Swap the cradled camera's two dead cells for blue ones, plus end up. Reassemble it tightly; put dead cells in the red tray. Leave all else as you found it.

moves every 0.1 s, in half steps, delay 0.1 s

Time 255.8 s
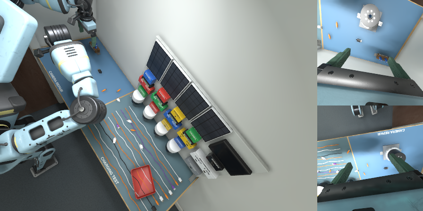C558 R442680369500600499432501574110e480639304 L450680432499600500432500573110e375640422

hold
B497498500
B488492500
B477484500
B467477500
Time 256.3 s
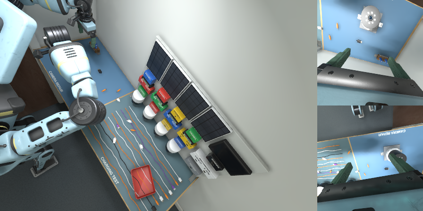C558 R441681364500600499432501574110e479639299 L449681427499600499432500573110e374640417

B459472500
B455469499
B456469499
B459471500
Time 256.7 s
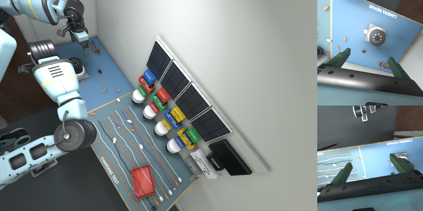C558 R436680343500600499432501574110e475639282 L444680406499600500432500573110e370640400

B465476500
B474482500
B485490500
B497497498
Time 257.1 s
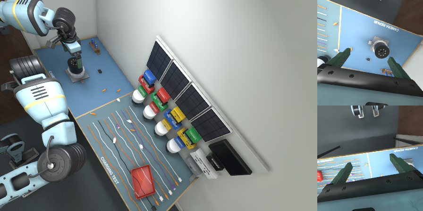C558 R432680325500600500432500574110e471639262 L440680388499600500432500573110e366640380

B506499491
B512496480
B517492467
B522488456
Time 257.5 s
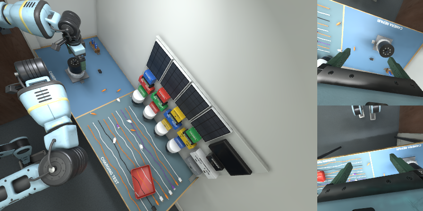C558 R440680323500600499437501577110e475639256 L452680386499600499436500577110e377640380

B526485446
B530483439
B534482432
B536481427
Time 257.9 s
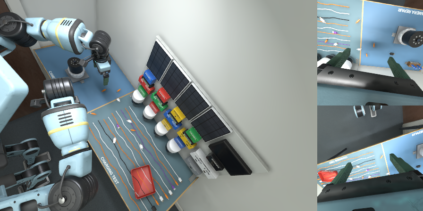C558 R464680308500600499452501588110e486639236 L487680367499600500452500588110e413640376

B537479424
B538479424
B537480425
B536481428
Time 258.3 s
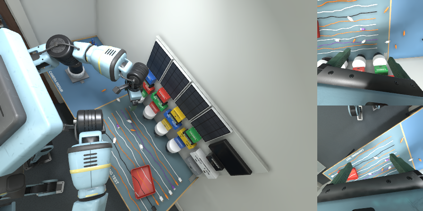C558 R490680283500600499473501596110e495639208 L526680335499600500473500596110e455640361

B533482433
B530484440
B525487449
B521490458
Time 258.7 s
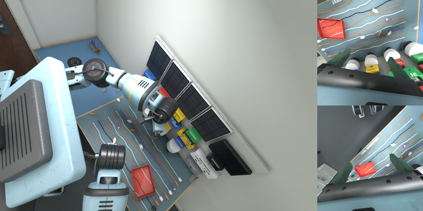C558 R506680259499600500492500600110e497639185 L551680304499600500492500600110e486640342

B515492470
B509495482
B503498493
hold
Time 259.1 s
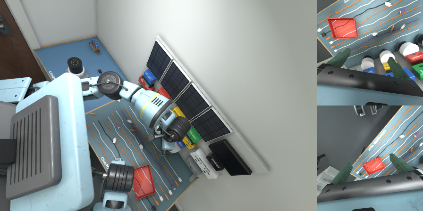C558 R511680250499600500498500600110e496639176 L558680292499600501498499600110e496640334

hold
hold
hold
L489504510500496500495
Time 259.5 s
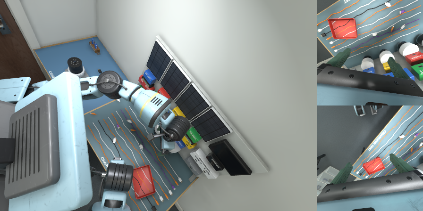C558 R510680250500600499498501600110e496639177 L558680292499600500498500600110e496640335

L474510525499492498500
L454516546499484498500
L436522563500478500500
L422526575500474500500
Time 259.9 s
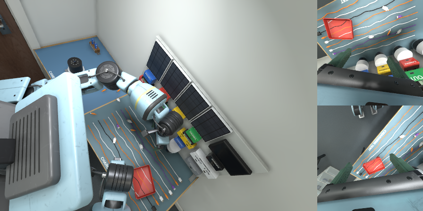C558 R510680250500600499498501600110e496639177 L549684301500600500487500599105e491638351

L415528580500472500500e441500612
L415528583500470500500e433502605
L415528583498470501500e435526601
L416526585499472503500e433538596
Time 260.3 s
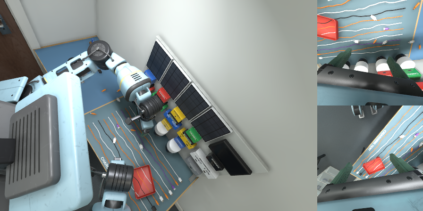C558 R510680250500600499498501600110e496639177 L530690319501600500465500594105e477641375

L416524586499472503500e427546590
L417520588501472502500e422552584
L418518590500474500500
L418516590500474500500
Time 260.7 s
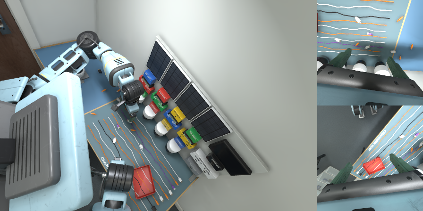C558 R510680250500600499498501600110e496638177 L512695338501600500447501585105e459651394

L417512593501474502500
L420506593501474502500
L420504593501476502500
L420502593501478502500
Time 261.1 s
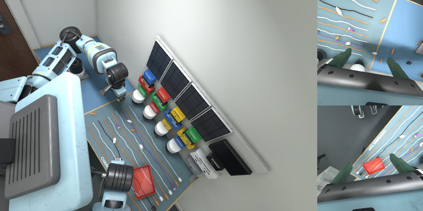C558 R510680250500600499498501600110e496639177 L494697358501600500432501573105e436664405

L420500593501478502500
Re499500498 L416498594501476502500e395554505
Re500500500 L414498590501476502500e390540496
Re500500500 L405498590501476502500e378520487
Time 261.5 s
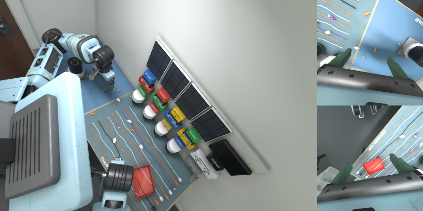C558 R510680250500600499498501600110e496639177 L479697375501600499422501562105e420674407

Re500500500 L404498584501476502500e374506475
L403500578503478501500e375490464
L403500573503478501500e371474452
L402498567501478502500e378450439
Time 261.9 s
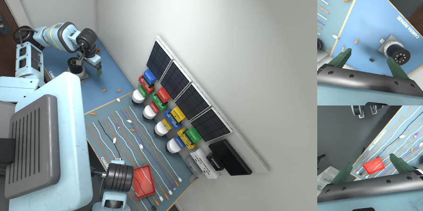C558 R510680250500600499498501600110e496638177 L455697395501600500411500546105e385674399

L404498562501480502500e391436430
L421500552500484500500e416436433
L440504540500486500500e443448446
L463512524e470474468
